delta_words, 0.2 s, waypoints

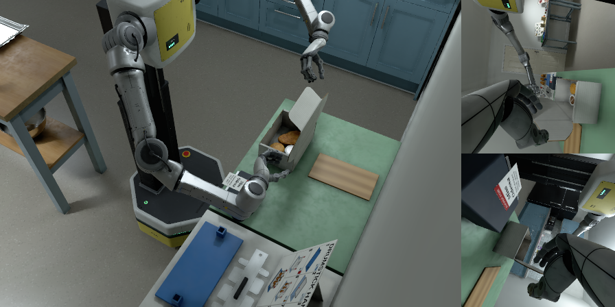R 164 1256 935, 82 38 42, -45 0 89, 42, tips 14 22 134, 25 80 135, 6 80 135, -11 80 131. L 326 1214 1347, 28 65 -71, 81 24 54, 42, tips 14 -22 134, 25 -79 135, 7 -80 135, -12 -81 132. Base. Camera 1449, -1 78 62, 100 1 0

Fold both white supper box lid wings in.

R left 1 tipaway 0 open 1t500499500i500501500m500499500r500500500 L right 36 down 27 away 15 tipnear 7 cw 11 tipright 8t500501500 B500500500
